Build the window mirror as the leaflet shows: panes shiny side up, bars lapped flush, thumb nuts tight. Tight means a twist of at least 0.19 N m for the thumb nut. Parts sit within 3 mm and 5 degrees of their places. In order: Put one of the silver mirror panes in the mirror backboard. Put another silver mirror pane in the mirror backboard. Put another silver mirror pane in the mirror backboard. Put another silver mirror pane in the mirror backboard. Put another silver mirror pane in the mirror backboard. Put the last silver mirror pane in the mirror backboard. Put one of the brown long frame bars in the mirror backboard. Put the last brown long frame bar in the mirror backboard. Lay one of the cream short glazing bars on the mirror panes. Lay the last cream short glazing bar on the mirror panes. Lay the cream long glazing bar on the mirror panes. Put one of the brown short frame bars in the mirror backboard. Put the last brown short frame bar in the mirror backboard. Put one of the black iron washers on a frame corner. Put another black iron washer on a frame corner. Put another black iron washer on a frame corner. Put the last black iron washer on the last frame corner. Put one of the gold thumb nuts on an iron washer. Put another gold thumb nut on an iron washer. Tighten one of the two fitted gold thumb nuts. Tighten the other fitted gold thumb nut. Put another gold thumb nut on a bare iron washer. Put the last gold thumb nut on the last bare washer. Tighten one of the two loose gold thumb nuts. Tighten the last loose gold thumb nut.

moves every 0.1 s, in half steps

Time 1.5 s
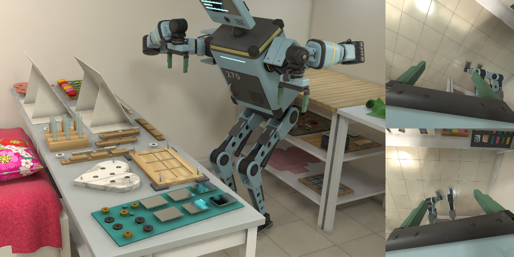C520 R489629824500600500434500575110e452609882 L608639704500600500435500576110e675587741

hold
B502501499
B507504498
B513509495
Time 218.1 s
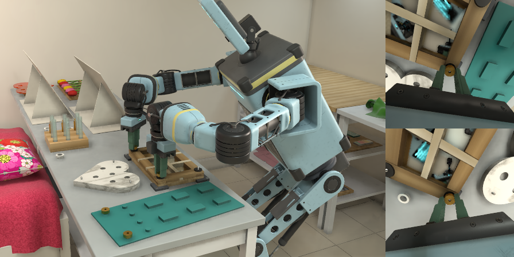C520 R451668662499600500453500412023e477624735 L480670604500600500552500415023e533617548

R500498500500558500500 L500498502500560500500e498492500
R500498500498556500500 L500498502500556500500
R500498500498542500500 L500498500500542500500
R500500500500488500500 L500500500500488500500
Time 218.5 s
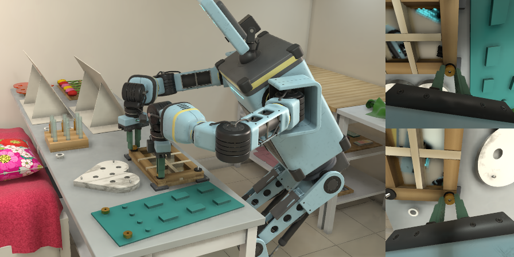C520 R451668662499600500428499431023e477625734 L480670604500600500523500403023e533616548

L500500500500474500500
hold
hold
hold
R500500500500524500500 L500500500500522500500
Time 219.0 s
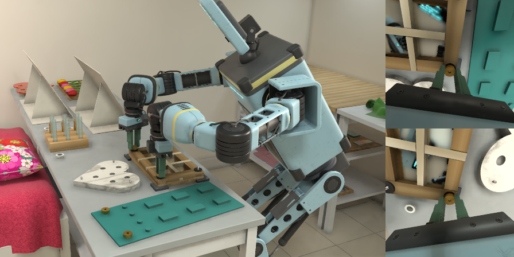C520 R451668662499600500433499426023e477625734 L480670604500600500530500405023e533617548

R500500500500542500500 L500500500500542500500
R500500500500530500500 L500500500500532500500
hold
R500500500500502500500 L500500500500504500500
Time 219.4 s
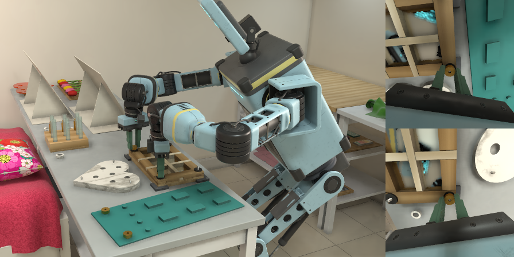C520 R451668662499600500421499439023e477626734 L480670604500600500513500401023e533617548

hold
R500500500500494500515
R500500500500458500512
R500500500500422500500
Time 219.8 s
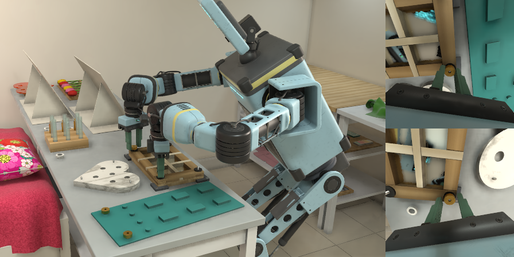C520 R451668662499600500436499423035e477625734 L480670604500600500513500401023e533617548

R500500500500406500500
R500500500502402500500
R500500500502402500500
R500500500500402500500
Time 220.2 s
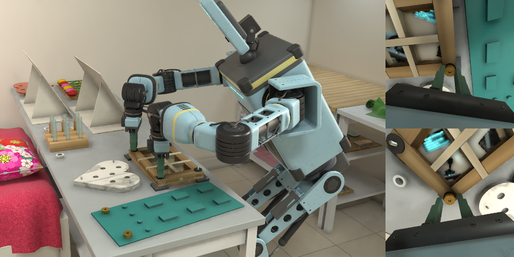C520 R451668662499600501496500400035e477623734 L480670604500600500513500401023e533617548

R500500500500402500500
R500500500500402500500
R500500500500404500500
R500500500500404500500
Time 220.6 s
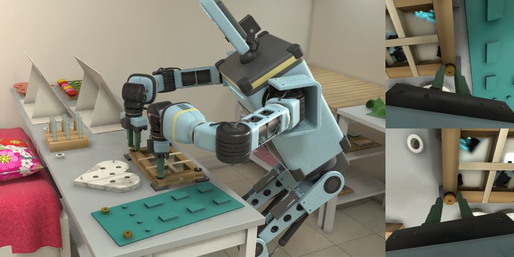C520 R451669662499600500571501430035e476621735 L480670604500600500513500401023e533617548

R500498500500402500500
R500498500500402500500
R500500500500402500500
R500502502500410500500
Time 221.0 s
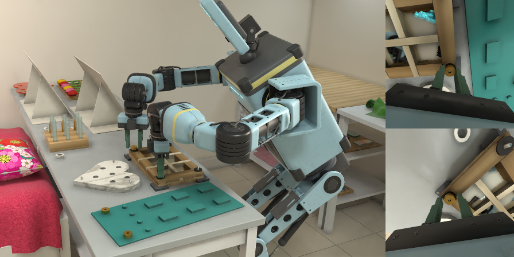C520 R451668662499600500600501497035e476620735 L480670604500600500512500401023e533617548

R500500500500444500500
hold
hold
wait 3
R500502500
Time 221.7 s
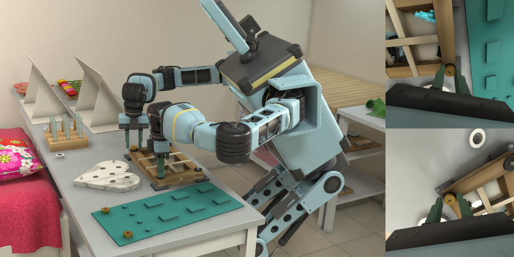C520 R451668662499600499599501513035e476619735 L480670604500600500512500401023e533617548

hold
hold
hold
R500500500500500500465
hold
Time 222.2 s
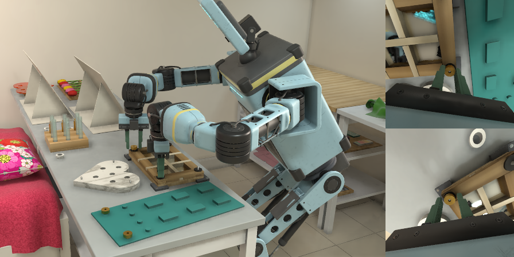C520 R451669662499600499599501513035e476620735 L480670604500600500512500401023e533617548

hold
hold
R500500500500512500500
R500500500500536500500
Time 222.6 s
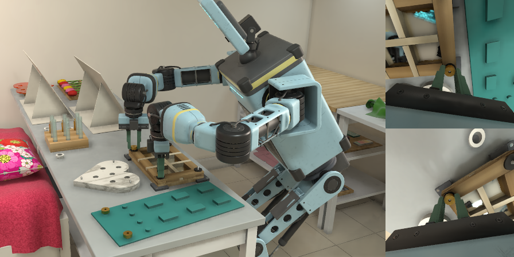C520 R451669662499600499600501509024e476620735 L480670604500600500512500401023e533617548

R500500500500554500500
R500500500500560500500
R500500500500560500500
R500500500500558500500
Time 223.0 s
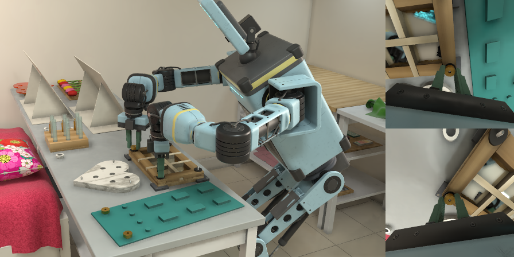C520 R451669662499600500594501466024e476621735 L480670604500600500512500401023e533617548

R500500500500558500500
R500500500500560500500
R500500500500550500500
R500500500500534500500
